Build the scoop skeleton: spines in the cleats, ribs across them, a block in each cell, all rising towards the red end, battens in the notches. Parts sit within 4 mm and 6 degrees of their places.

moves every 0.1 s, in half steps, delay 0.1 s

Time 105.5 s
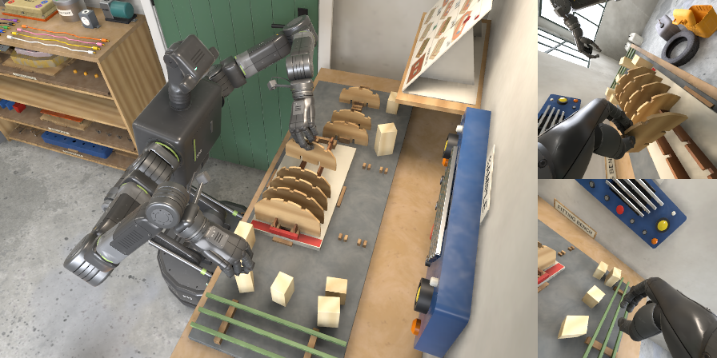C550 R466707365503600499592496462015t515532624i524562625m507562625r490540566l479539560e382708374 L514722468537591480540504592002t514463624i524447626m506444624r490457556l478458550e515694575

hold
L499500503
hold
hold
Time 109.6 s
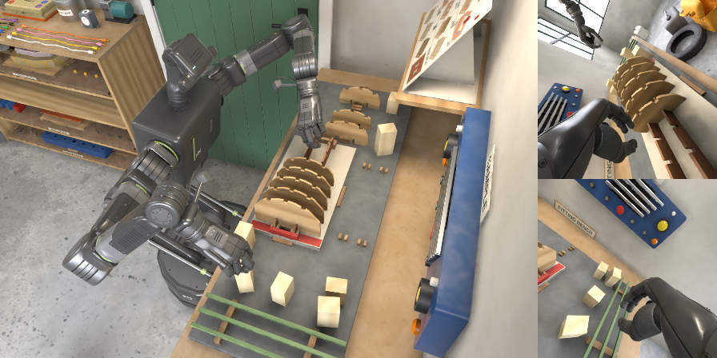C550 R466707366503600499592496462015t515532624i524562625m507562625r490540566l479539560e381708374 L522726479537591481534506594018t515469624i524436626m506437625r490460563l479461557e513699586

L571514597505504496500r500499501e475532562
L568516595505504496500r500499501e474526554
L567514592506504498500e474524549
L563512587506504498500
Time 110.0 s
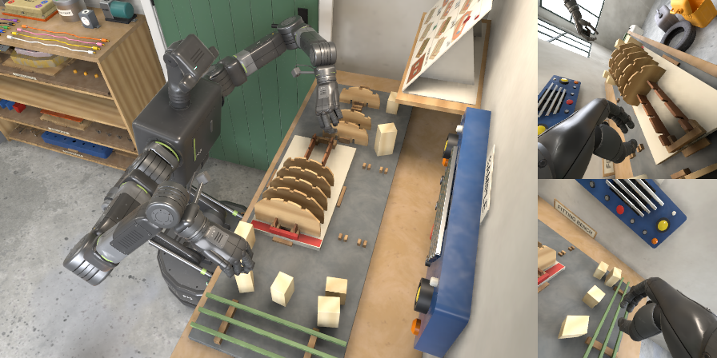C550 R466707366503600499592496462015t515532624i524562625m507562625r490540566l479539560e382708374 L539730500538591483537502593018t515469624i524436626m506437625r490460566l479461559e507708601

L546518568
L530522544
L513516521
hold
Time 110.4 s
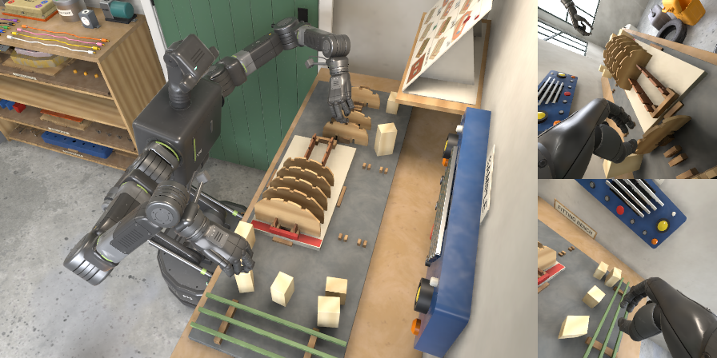C550 R467707366503600499592496462015t515532624i524562625m507562625r490540566l479539560e382708374 L547734511539591484538500593018t515469624i524436626m506437625r490460566l479461559e505711605

L498498501
hold
hold
hold
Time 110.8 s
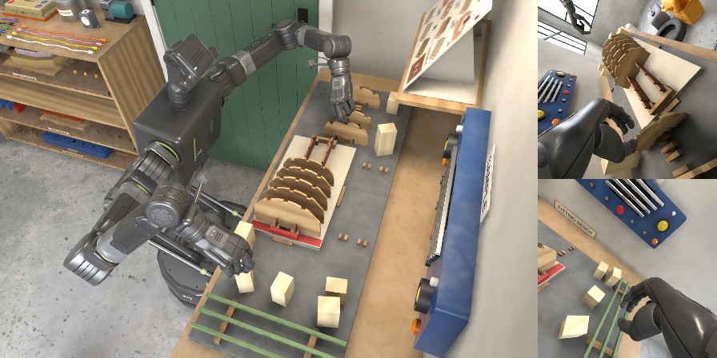C550 R466707366503600499592496462015t515532624i524562625m507562625r490540566l479539560e382708374 L548734512539591484538500593018t515469624i524436626m506437625r490460566l479461559e505711605

L499518503
L498536501t500498500i500503500m500502500
L499548503i500503499m500501499
L501542502t501493499i500504499m500503499r500500498l500499499
L499526503t500501500i500501500m501500500r500500501l501500500
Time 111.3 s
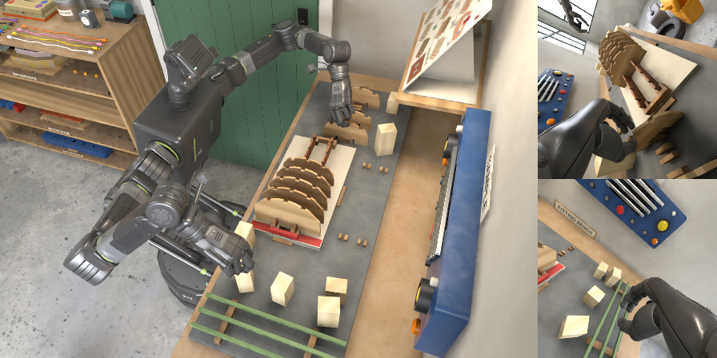C550 R467707366503600499592496462015t515532624i524562625m507562625r490540566l479539560e382708374 L548740512539591484538500593015t515468624i524439625m506438625r490460566l479461559e505714606

L498508501t500498499i500502500m500502500r500500499
Lt499501501i500500501m500500501r500500501l500500501
Lt500497500i500501500m500501500l500500499
Lt500501501i500502500m500501500l500500501
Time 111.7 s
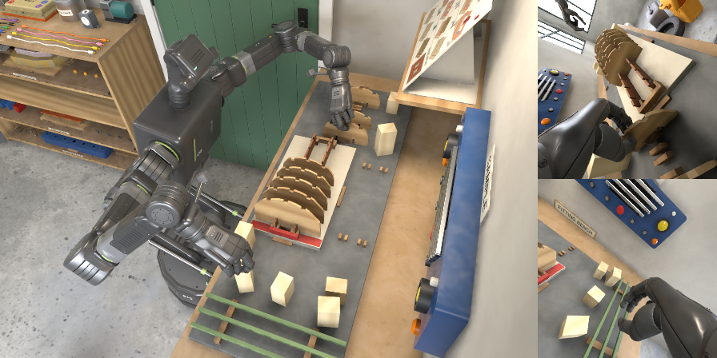C550 R466707366503600499592496462015t515532624i524562625m507562625r490540566l479539560e382708374 L548744512539591484538500593011t515466624i524441625m506440625r490460565l479461559e505715606

Lt500496500i500506500m500505500l501500500
hold
Lt500495500i500506500m500505500
Lt500501500i500502499m500505500
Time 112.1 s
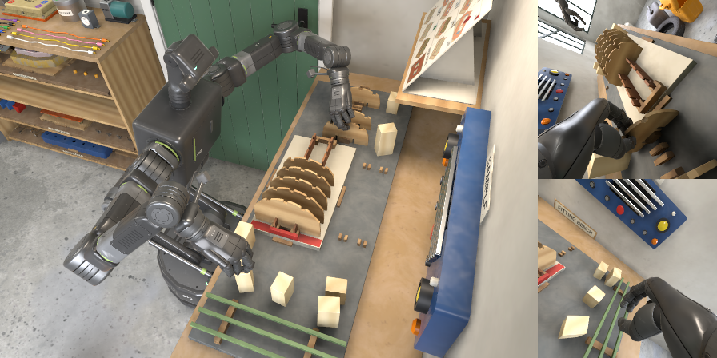C550 R467707366503600499592496462015t515532624i524562625m507562625r490540566l479539560e382708374 L548744512539591484538500593005t515464624i524444626m506444625r490460566l479461560e505715606

Lt500499500i500503499m500501500
Lt501493498i499504499m500501499r500500499l500500499
Lt501487496i499505498m500502498r500500497l500500498
Lt501486495i498507497m500504497l500500497
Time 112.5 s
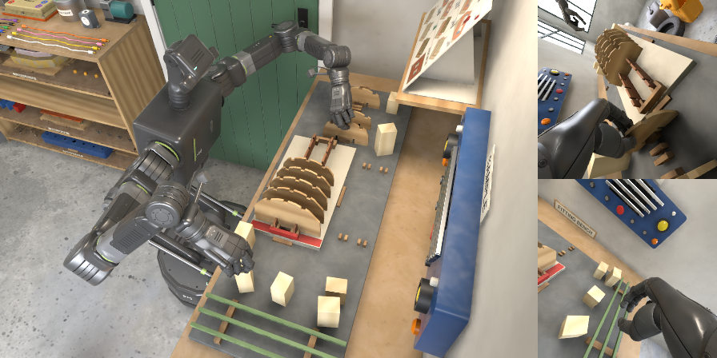C550 R466707366503600499592496462015t515532624i524562625m507562625r490540566l479539560e382708374 L548744512539591484538500593004t515464625i524446626m506445626r490460566l479461559e505715606

Lr500500497
Lt501488496i498508498m499505498r500500497l501500497
L499496503r500500497
L499480503i498508497r500500497l501499498
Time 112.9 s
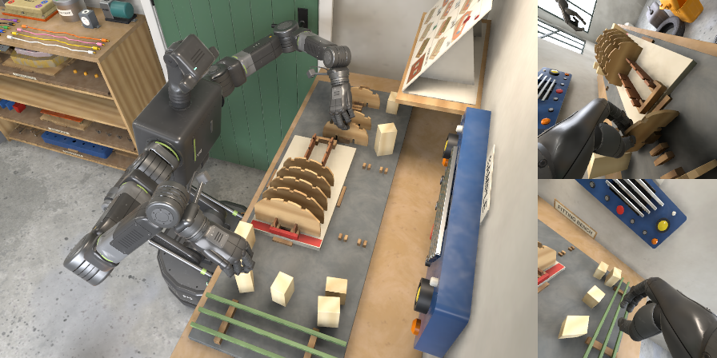C550 R467707366503600499592496462015t515532624i524562625m507562625r490540566l479539560e382708374 L548744512539591484538500593002t515462624i524446626m507445625r490460562l479461556e505715606

L499460503r500500497l500500498e503482492
L498444501e501472493
L498434501r500499498l500499498e506474487
L497416499e510474481
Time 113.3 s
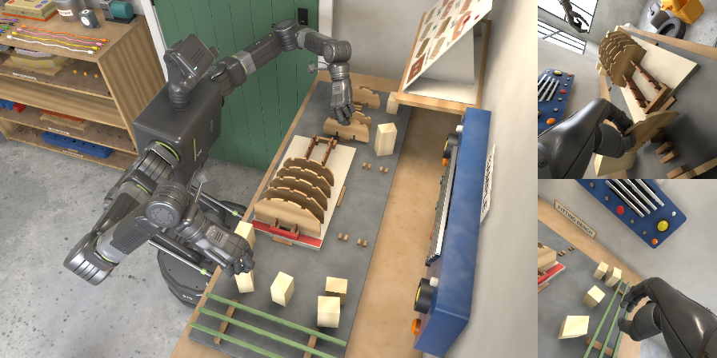C550 R467707366503600499592496462015t515532624i524562625m507562625r490540566l479539560e382708374 L548738512539591484538500593002t515462624i524447626m506446625r490460559l479461553e505712606

L493404494e512462476
L471418471498502501500r499499499l500499499
L448446445
L432480426498500501500
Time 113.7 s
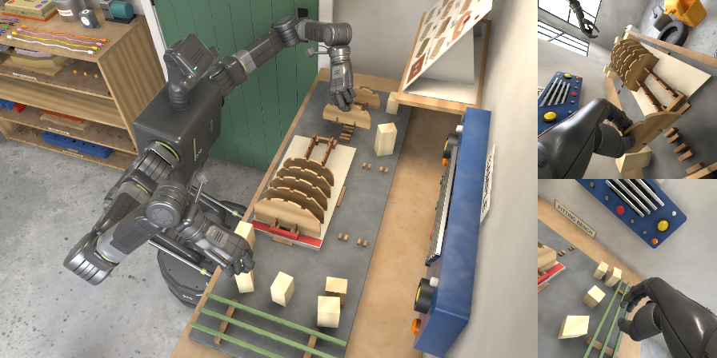C550 R467707366503600499592497462015t515532624i524562625m507562625r490540566l479539560e382708374 L546722510539591483538501592002t515462624i524447626m506445625r490459557l479459552e507706602

L426502418496500501500r500499499e515482468
L423514416e516480464
L423516417496502501500e518480458
L424516418496500501500e519480451
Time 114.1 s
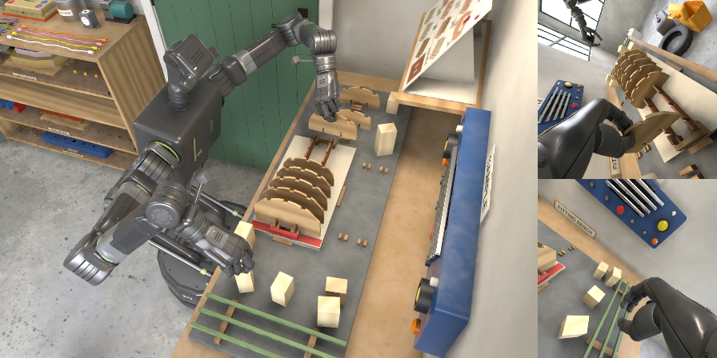C550 R466707366503600499592496462015t515532624i524562625m507562625r490540566l479539560e382708374 L532720494538591482539502592002t515462624i524447626m506445625r490458556l478458551e510702595

L428518423494500502500e518484454
L448524445e513490467
L468528470
L488522492
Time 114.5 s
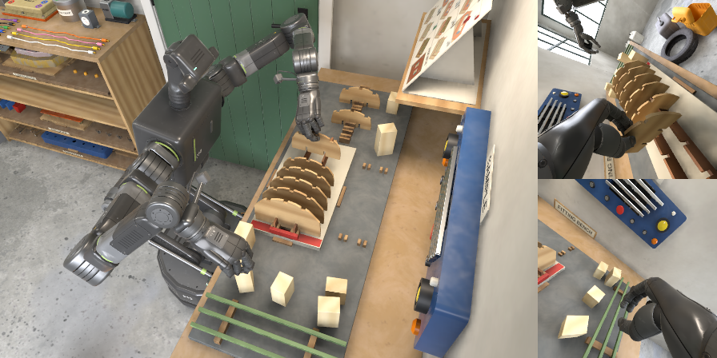C550 R466707365503600499592496462015t515532624i524562625m507562625r490540566l479539560e382708374 L518725478537591480539505592002t515462624i524447626m506445625r490458556l478458551e513698585

L496508500
hold
hold
hold
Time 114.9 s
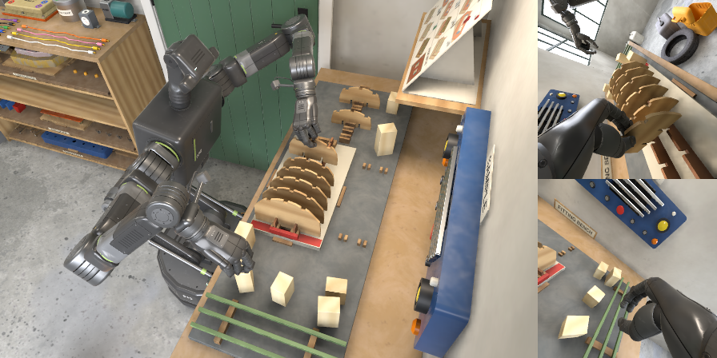C550 R466707366503600499592496462015t515532624i524562625m507562625r490540566l479539560e382708374 L517727478537591480539505592002t515462624i524447626m506445625r490458556l478459551e513699585

L499504503500498500500
L499510503499494498500
L497518503
L497520503
L497524503
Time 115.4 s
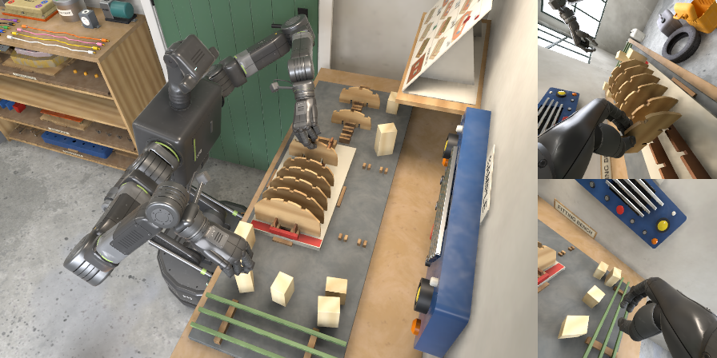C550 R466707365503600499592496462015t515532624i524562625m507562625r490540566l479539560e382708374 L517729478538590480536505593002t515462624i524447626m506445625r490458556l478459551e513699585

L501524502
L499524503
L499522503
L499522503
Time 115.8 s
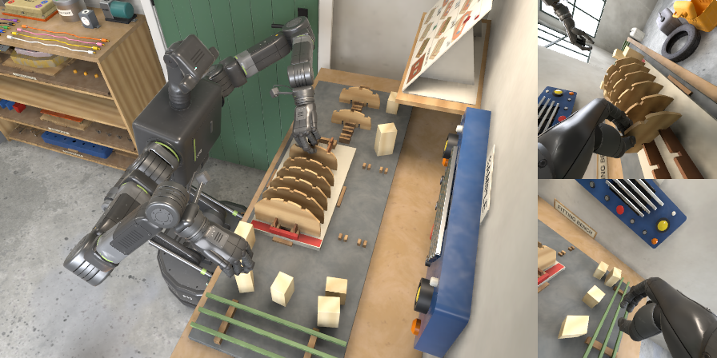C550 R466707365503600499592496462015t515532624i524562625m507562625r490540566l479539560e382708374 L517734478538590481536505593002t515462624i524447626m506445625r490458556l478458551e514701586

L499520503
L499514503
L499508503
L499504503
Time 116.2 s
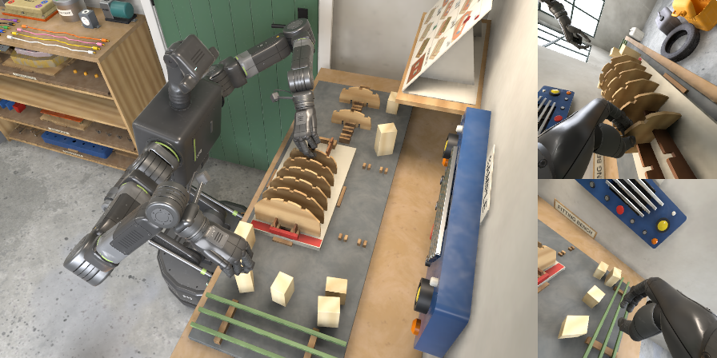C550 R466707366503600499592496462015t515532624i524562625m507562625r490540566l479539560e382708374 L517739478538590480536505593002t515462624i524447626m506445625r490458556l478459551e514703586

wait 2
L499498503t502491497i499505498m500504498r500499500
L499496503t501497499i500502499m500502499
Lt500501500i500499500m500499500r500501500
L499494503t500501500i500499500m500499500r500501500
Lt500501500i500498500m500498500
